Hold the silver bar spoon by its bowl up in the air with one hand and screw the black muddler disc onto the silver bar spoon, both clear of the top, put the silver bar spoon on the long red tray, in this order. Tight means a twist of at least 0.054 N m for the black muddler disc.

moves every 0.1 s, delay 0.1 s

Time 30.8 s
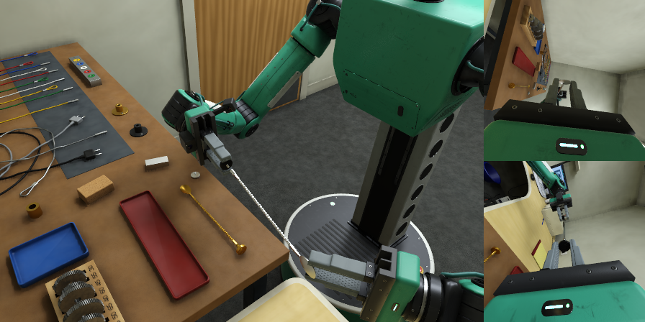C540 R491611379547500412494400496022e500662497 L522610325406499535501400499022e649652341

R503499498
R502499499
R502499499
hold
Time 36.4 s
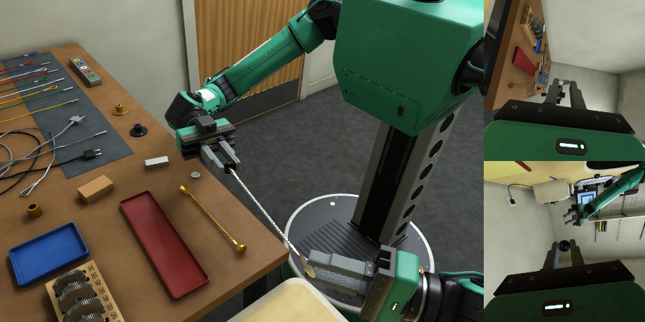C540 R493611376546500411589504546024e483646509 L522610325406499535500400499022e649652341

hold
hold
R500499501499500501500
R500499501497500504500
R501499501494500510500
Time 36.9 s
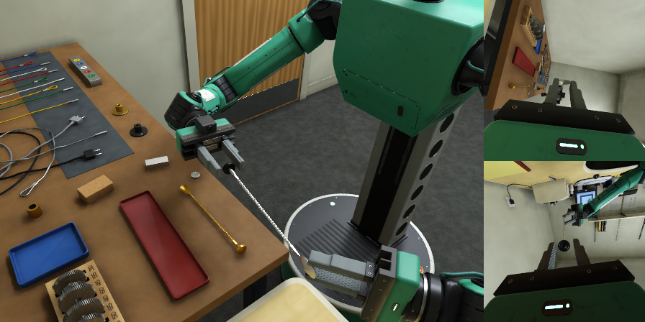C540 R493611376547500412588505547036e483647509 L522610325406499535500400499022e649652341

R501499501486500526500
R501499501478500541500
R500499501474500547500
R500499502473499548500
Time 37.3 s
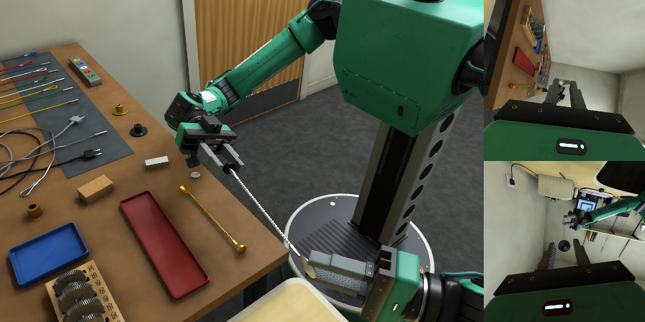C540 R493611376547500412583535544036e485649508 L522610325406499535500400499022e649652341

R500499502472499549500e512512490
R501499501472500549500
R501499501472500549500
R501499501472500549500
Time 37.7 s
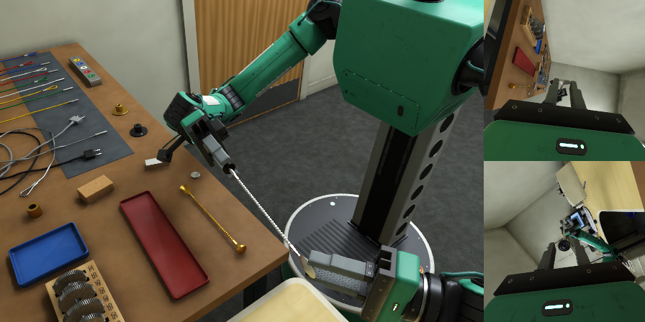C540 R493611376547500412524596513036e489653504 L522610325406499535500400499022e649652341

R500499501472500549500
R500499501472500549500
R500499502472500549500
R500499502472500549500e508507492
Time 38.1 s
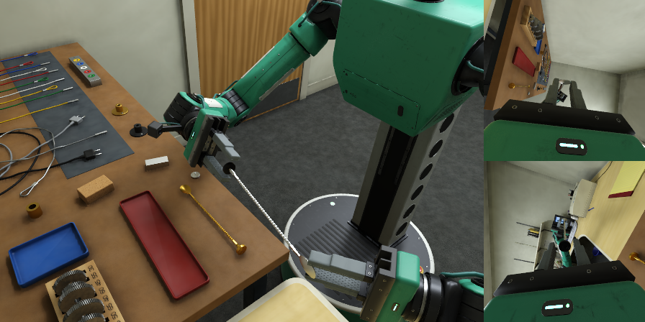C540 R493611376547500412454585475036e492656502 L522610325406499535500400499022e649652341

R501499501472500549500
R501499501473500549500
R501499501473500549500
R501498502473500548500
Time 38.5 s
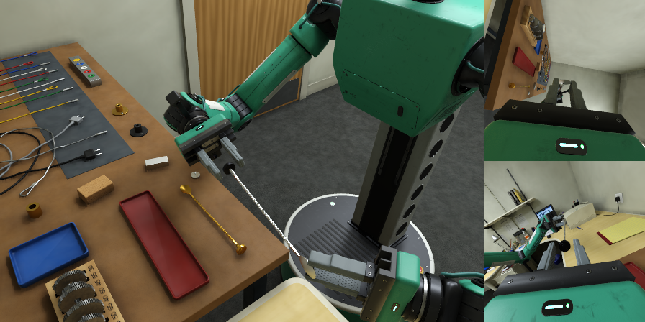C540 R493611376547500412415527455036e495658500 L522610325406499535500400499022e649652341

R500499501472500548500e507504493
R500499501472500549500
R500499501473500549500
R500498502473500549500
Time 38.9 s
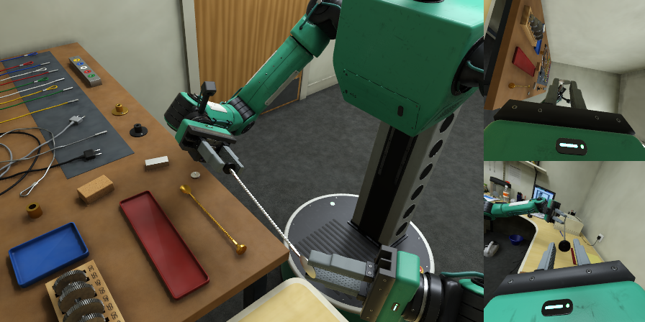C540 R493611376547500412430439463036e497660498 L522610325406499535500400499022e649652341

R500499502472499550500e506503494
R501499501474499547485
R501499501482500532500
R500499502491500516500
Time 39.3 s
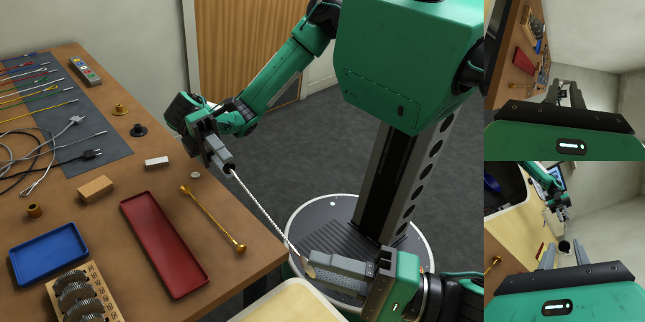C540 R493611376547500412493400495028e499661496 L522610325406499535500400499022e649652341

R500499502498500503500
R500499502504500492500
R500499502514500474500
R500499501523500459500
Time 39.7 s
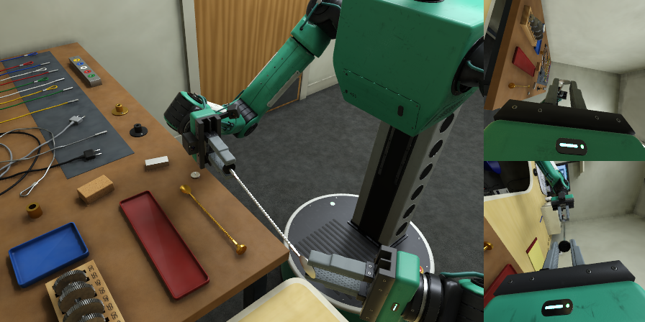C540 R493611376547500412501400500023e499661496 L522610325406499535500400499022e649652341

R500499501527500452500e497498501
R500499502527500452500
R501499502527500451500
R500499502528500451500
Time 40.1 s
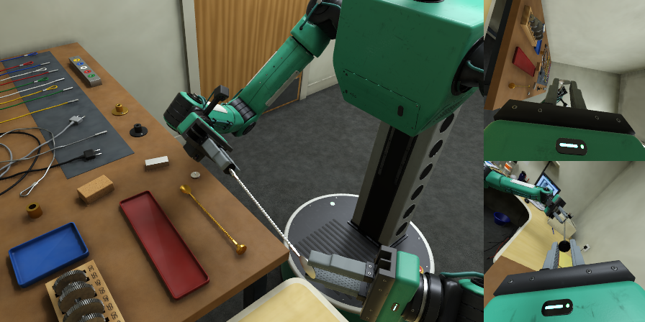C540 R493611376547500412441426468023e498660497 L522610325406499535500400499022e649652341

R500499502528500451500e497498502
R500499502528501451500
R501499502527501451500
R500499502527500451500
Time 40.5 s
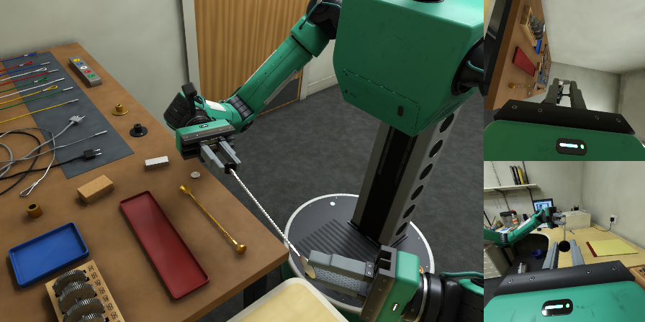C540 R493611376547501412412501453023e496659499 L522610325407500536500400499022e649652341

R500499502527500451500
R500499501527500452500
R500499502527500452500e495495503
R500499502528500451500
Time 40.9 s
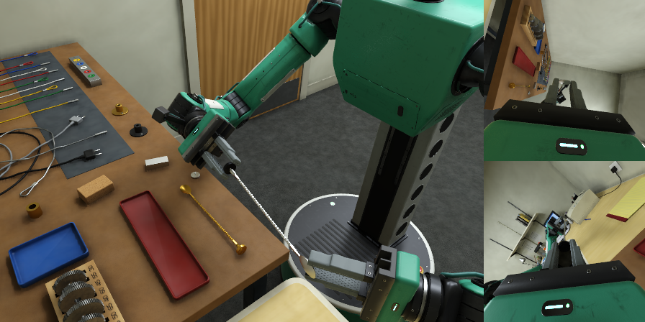C540 R493611376547500412441575469023e493657501 L522610325407500536500400499022e649652341

R500499502528500451500
R500499502528500451500
R500499502528501451500e493494505
R500499502527501452500
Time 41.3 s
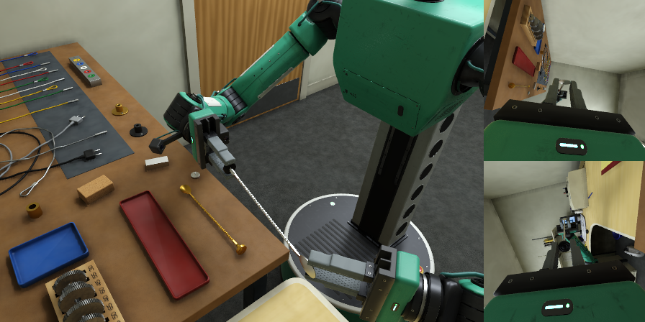C540 R493611376547500412510599506023e490654504 L522610325407499536500400499022e649652341

R500499502527500452500
R500499502527500451500
R500499502527500451500
R500499502526500454513
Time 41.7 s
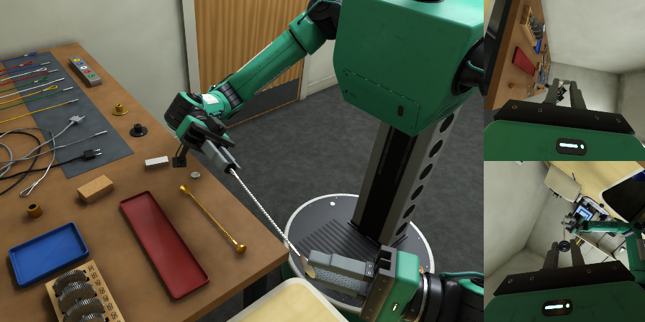C540 R493611376547500412566567535023e487651507 L522610325406499535500400499022e649652341

R500499502519500467500e494493502
R500499502510500483500
R501499501504499493500
hold
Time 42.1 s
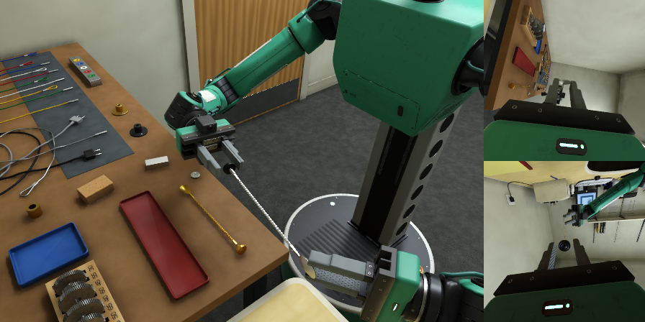C540 R493611377547500412588506547036e484647509 L522610325406499535500400499022e649652341

hold
hold
hold
R501499500497500504500
R502499500494500511500
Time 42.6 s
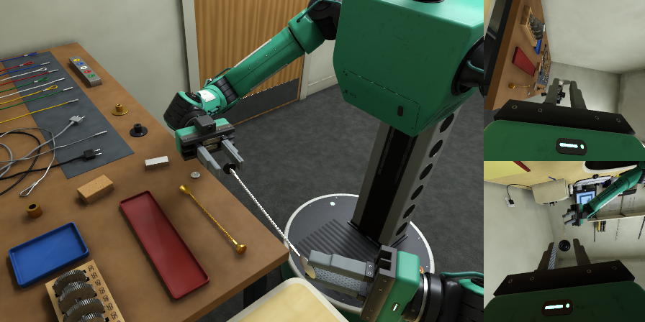C540 R493611376547500412588504547036e484647508 L522610325406499535500400499022e649652341

R501499500486500526500
R500499501477500541500
R501500501473500547500
R501499501472500549500
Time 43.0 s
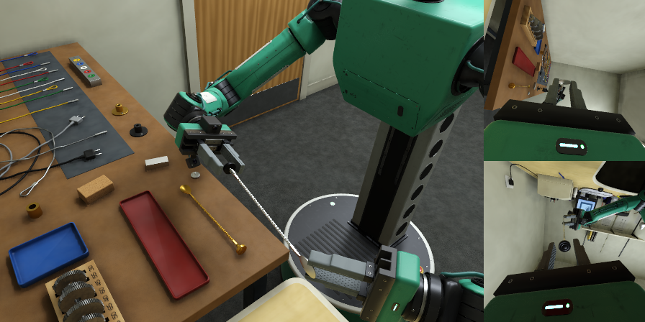C540 R493611376547501412579544543036e485649507 L522610325406499535500400499022e649652341

R501499501472500549500
R500498502472500549500e511510491
R500499502472500549500
R500499501472500549500
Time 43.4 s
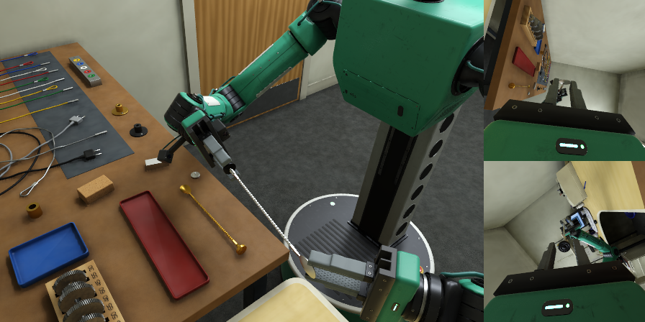C540 R493611376547500412533593518036e490654504 L522610325406499535500400499022e649652341

R500499501473500549500
R501499501473500549500
R501499502472500549500
R501499502472500548500e509507492
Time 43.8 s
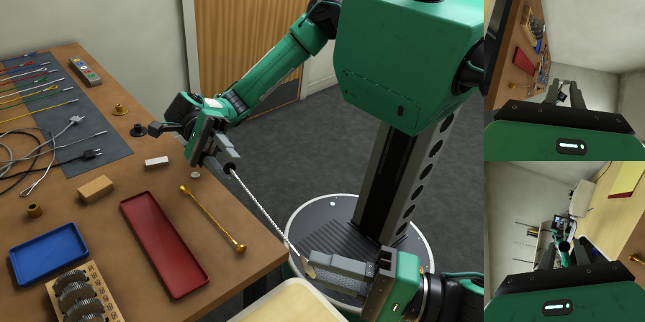C540 R493611376547501412461590480036e492656501 L522610325406499535500400499022e649652341

R500499501472500549500
R500499501473500549500
R500499501473500549500
R500499501472499549500
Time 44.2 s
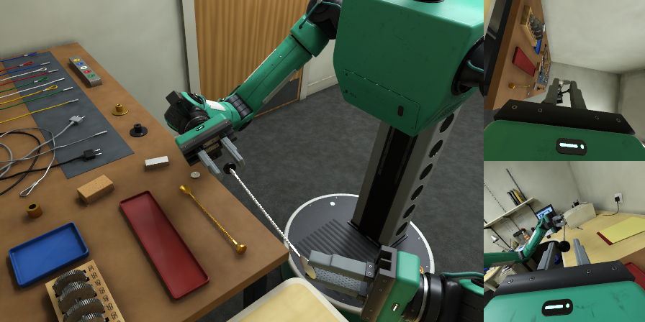C540 R493611376547501412413517454036e495658499 L522610325406499535500400499022e649652341

R501499502472499549500e507504493
R501499502473500549500
R501499501473500549500
R500498501472500548500
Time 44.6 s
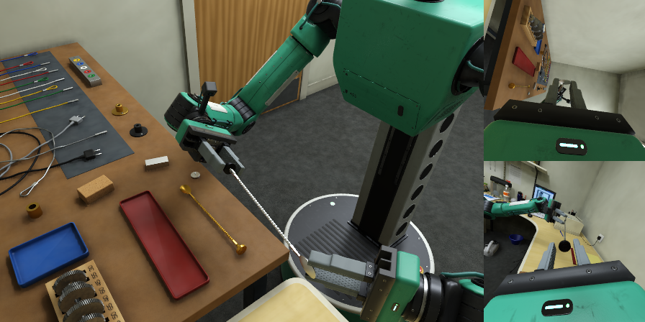C540 R493611376547501412431439463036e498660497 L522610325406499535500400499022e649652341

R500499501472500549500
R500499502474500546485e504503495
R500499502482499532500
R500499501491500517500
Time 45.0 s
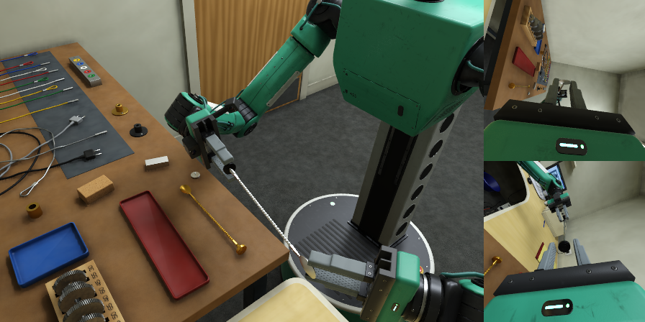C540 R493611376547500412492400496032e499661496 L522610325406499535500400499022e649652341

R500499501498500503500
R501499502505500492500
R501499502514500475500
R500499501523500459500
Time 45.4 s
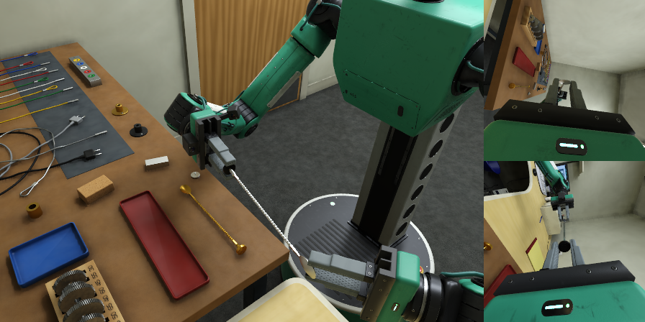C540 R493611376547500412504400502023e499661496 L522610325406500535500400499022e649652341

R500499501527500452500e498498500
R500499501528500451500
R501499502527500451500
R500499502527500452500
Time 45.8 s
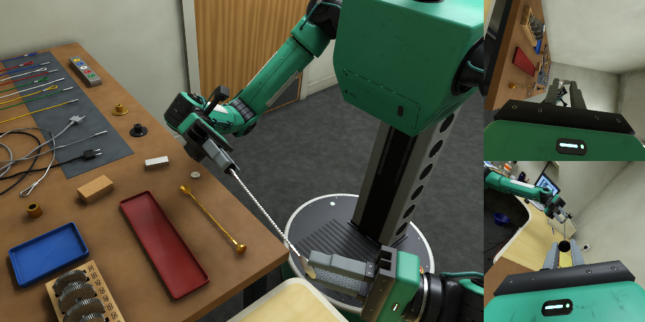C540 R493611376547500412447420471023e498660497 L522610325406499535500400499022e649652341

R500499502528500451500e496497502
R500499501528500451500
R501500501527500451500
R501499502527501451500
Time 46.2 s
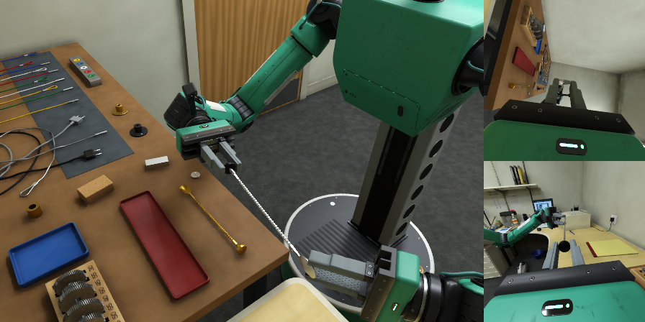C540 R493611376547500412412501453023e496659498 L522610325406499535500400499022e649652341

R500499502528500451500
R500498501527500451500e495495502
R500499501527500452500
R501499502527500452500
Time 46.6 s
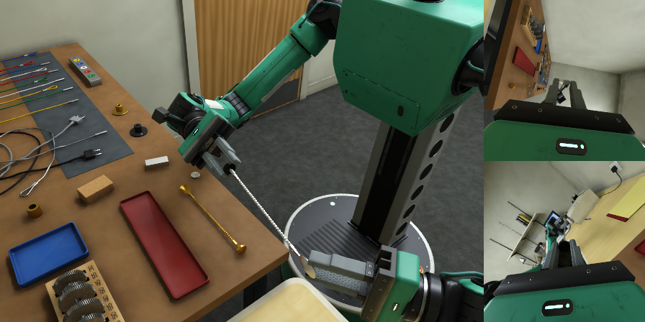C540 R493611376547500412442575469023e494657501 L522610325406499535500400499022e649652341

R500499502528500452500e493495504
R500499502528500451500
R500499501527500451500
R500499501527500451500
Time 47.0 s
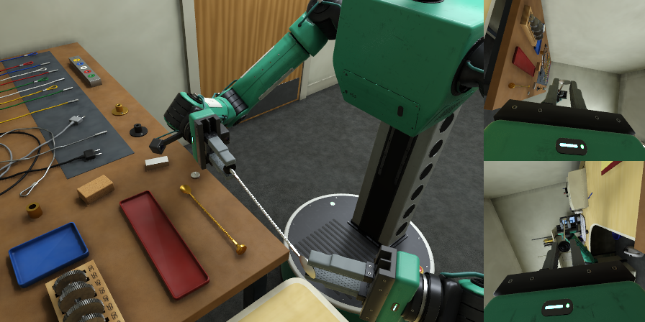C540 R493611376547500412510599505023e491655503 L522610325406499535500400499022e649652341

R500499502528500451500
R500499502528500452500e491490506
R501499502528500452500
R501499501526500455513
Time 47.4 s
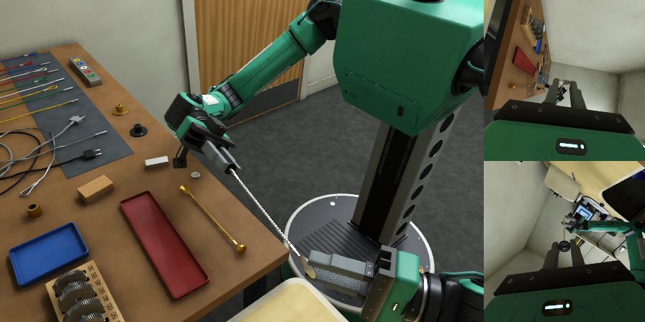C540 R493611376547500412572558538023e487651506 L522610325406499535500400499022e649652341

R500499501518500467500
R500499502509500483500
R500499502502500497500
R501499501496500509500
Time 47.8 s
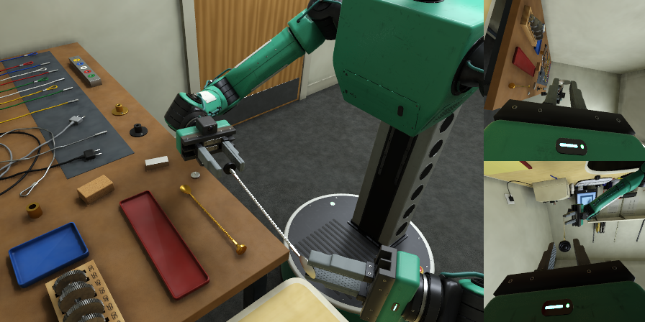C540 R493611376547500412588506547036e484648508 L522610325406499535500400499022e649652341

R501499501486500526500e508509492
R501499501477499541500
R501500501473499547500
R501499501472500548500
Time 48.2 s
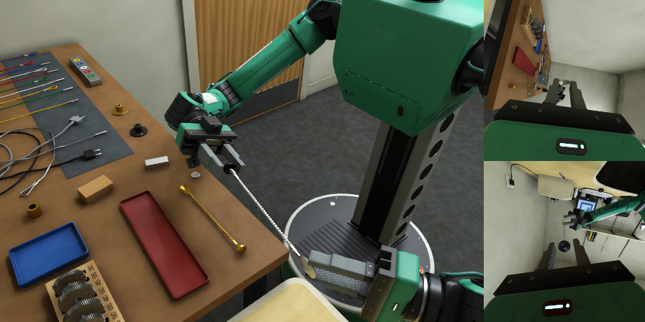C540 R493611376547501412579544543036e486650506 L522610325406499535500400499022e649652341

R500499501472500549500
R500499501473500549500
R500499501473500549500
R501499502472500549500
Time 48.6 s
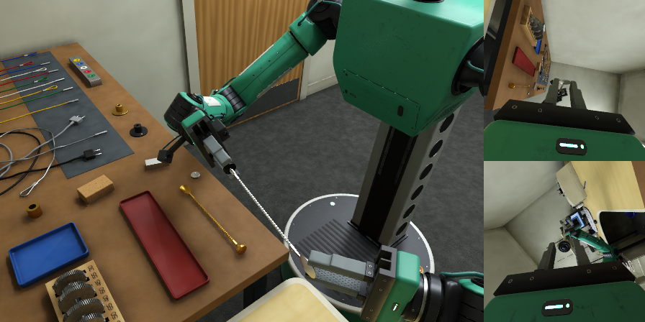C540 R493611376547501412524596514036e490654503 L522610325406499535500400499022e649652341

R501498502472500548500e510509492
R500499501472500549500
R500499501472500549500
R501499501472500549500
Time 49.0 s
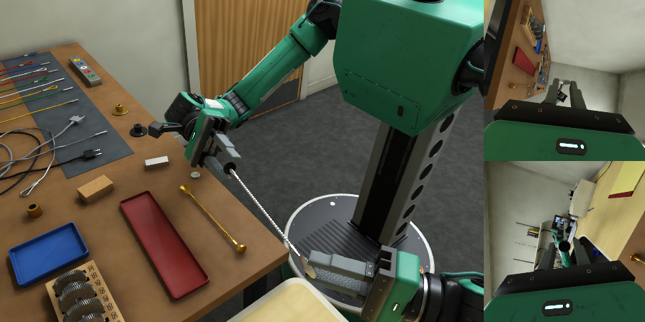C540 R493611376547500412453585475036e493657501 L522610325406499535500400499022e649652341

R500499502472500550500
R500499502473500549500
R501499501473500549500e507504493
R501499501472499549500
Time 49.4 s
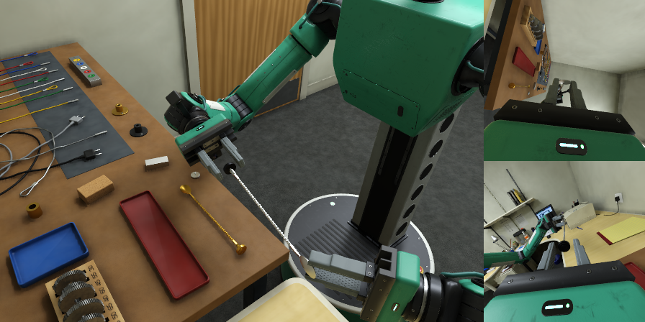C540 R493611376547501412413518454036e495658499 L522610325406499535500400499022e649652341

R500499501472499549500
R500499501472500549500
R500499502472500549500
R501499502473500549500
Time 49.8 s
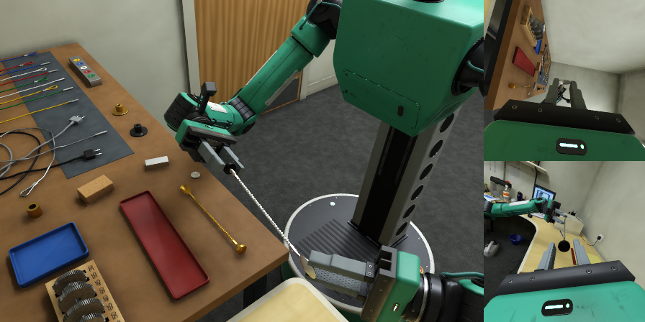C540 R493611376547500412430439463036e498660497 L522610325406499535500400499022e649652341

R500499501473500549500e505503494
R500498501474500546485
R500499501481500533500
R501499502490500518500
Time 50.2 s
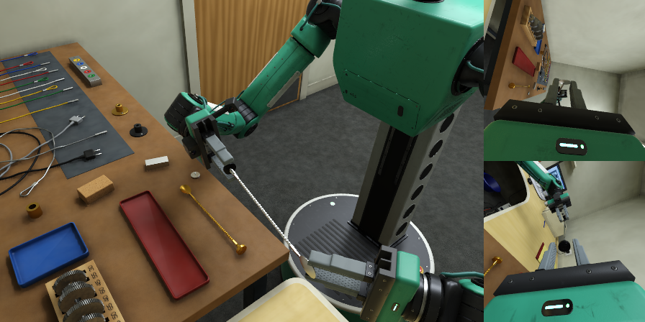C540 R493611376547500412492400495024e499661495 L522610325406499535500400499022e649652341

hold
hold
R500499501500500500500
hold
hold
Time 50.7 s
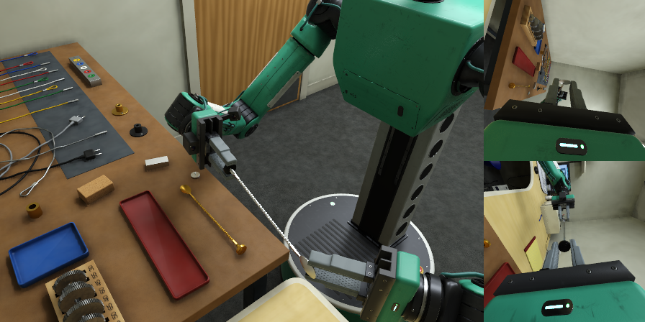C540 R493611376547500412508400504023e499661495 L522610325406499535500400499022e649652341

R500499502502500496500
R500499502506500490500
R500499502514500474500
R500499501522500459500e499499500
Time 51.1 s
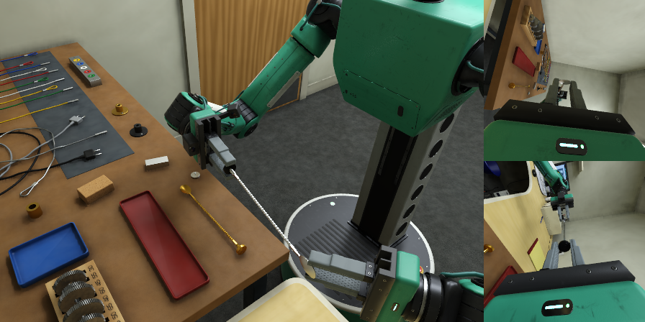C540 R493611376547501412496400497023e499661496 L522610325406499535500400499022e649652341

R500499501526500453500
R501499502527500452500
R501499502528500451500
R500499502527500451500e497498501
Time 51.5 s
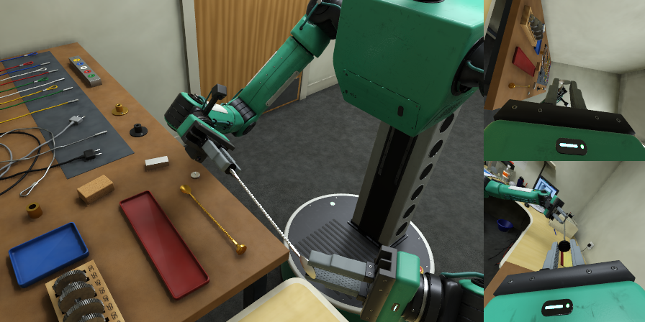C540 R493611376547500412434434465023e498660497 L522610325406499535500400499022e649652341

R500499501527500451500
R500499501528500451500
R500498502528500451500
R500499502528500451500e497497503
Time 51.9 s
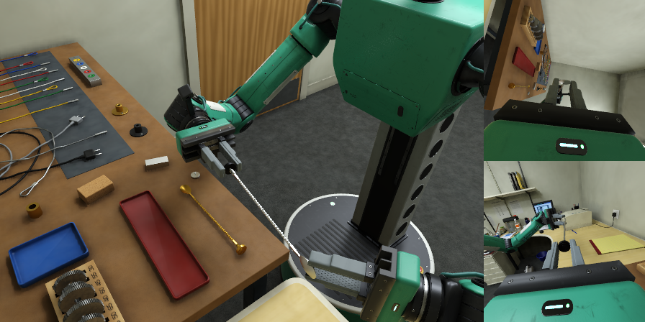C540 R493611376547501412412511453023e496659498 L522610325406499535501400499022e649652341

R500499502527501452500
R501499501527501451500
R500499502527500451500
R500499502527500451500
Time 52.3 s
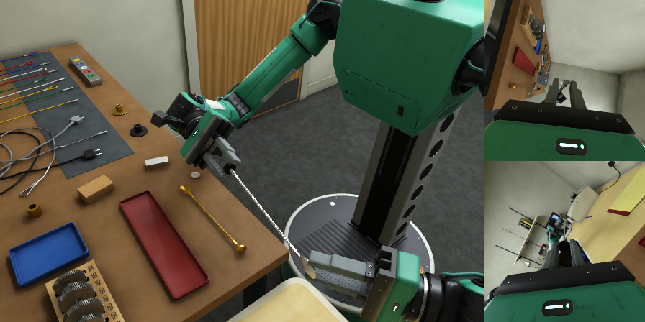C540 R493611376547500412448581472023e494657500 L522610325406499535500400499022e649652341

R500499502528500451500e494495504
R500499502528500451500
R500499501528500451500
R500499501527501452500
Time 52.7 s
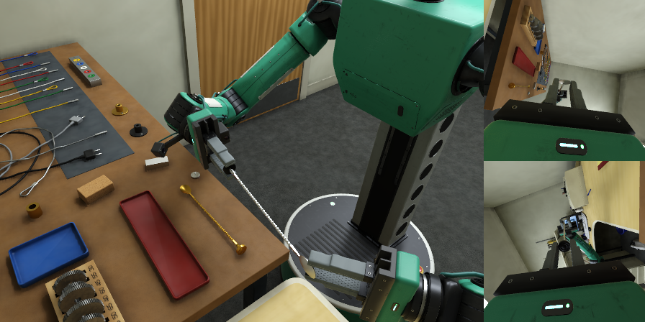C540 R493611376547500412519598510023e491655502 L522610325406499535500400499022e649652341

R500499502527500452500
R500500502528500451500e493493505
R500499502528500451500
R501499502526500454513
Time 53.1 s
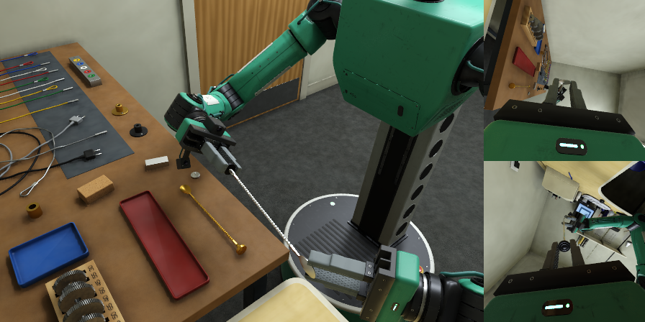C540 R493611376547500412571559538023e487651505 L522610325406500535500400500022e649652341

R500499502518500468500
R500499502509500484500
R501499501502500497500
R501499501495500508500
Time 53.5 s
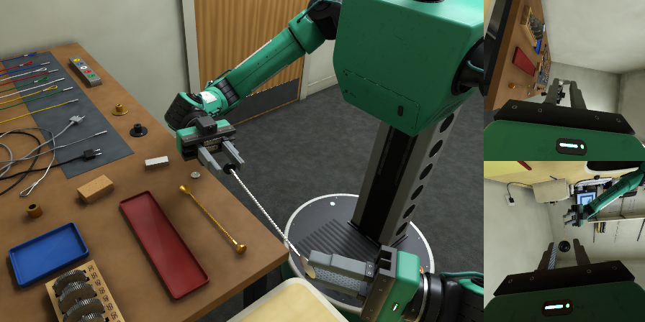C540 R493611376547500412588506547036e485648508 L522610325406499535500400499022e649652341

R501499501485500526500
R500499502477500541500
R500499501474500547500e511511490
R501499501473500548500
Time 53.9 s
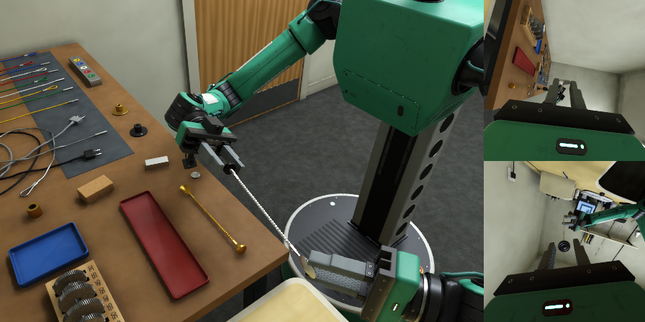C540 R493611376547500412579544542036e486650506 L522610325406499535500400499022e649652341

R501499501473500549500
R501499502472500549500
R500499502472500549500
R500499501473500549500
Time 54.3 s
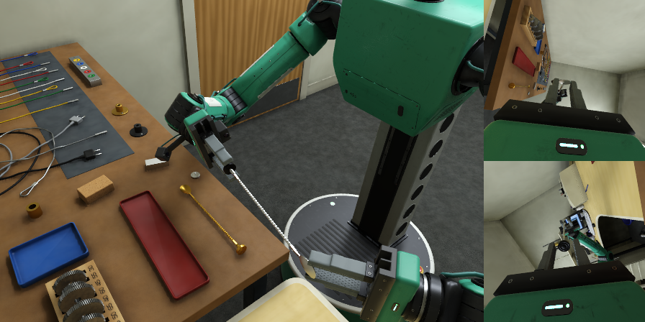C540 R493611376547500412516598508036e490654503 L522610325406499535500400499022e649652341

R500498501473500549500e508507491
R500499501472500549500
R501499501472499550500
R501499501472500550500
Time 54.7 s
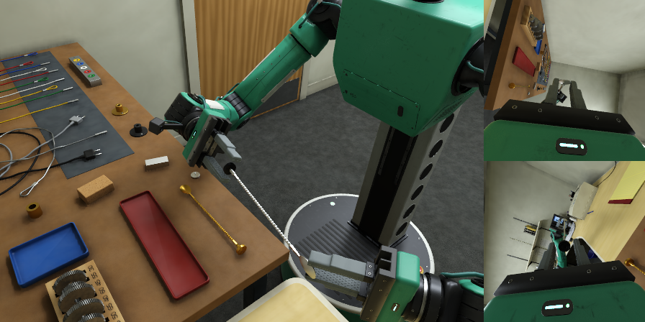C540 R493611376547500412446579471036e494657501 L522610325406499535500400499022e649652341

R500499502472500549500
R500499502473500548500
R500498501473500548500e507504493
R501499501472499549500
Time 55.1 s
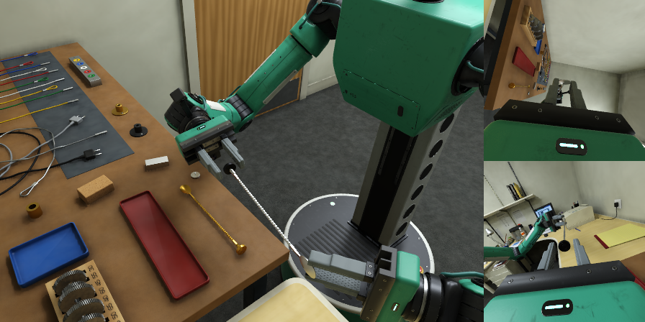C540 R493611376547500412412508453036e495659499 L522610325406499535500400499022e649652341

R501500501473499549500
R500499501472500549500
R500498502472500549500
R500499502472500549500e505503495
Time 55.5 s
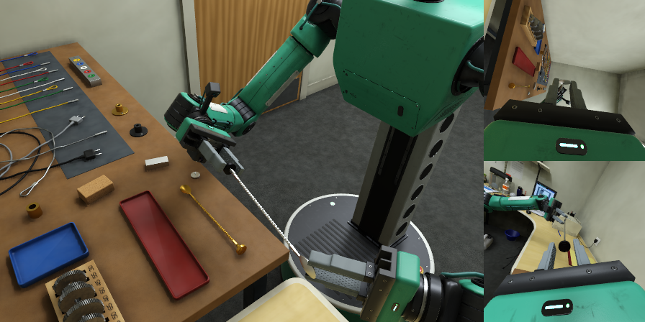C540 R493611376547500412436431466036e498660497 L522610325406499535500400499022e649652341

R500499502472500550500
R501499501474500546485
R501498501482500533500
R500499501491500517500
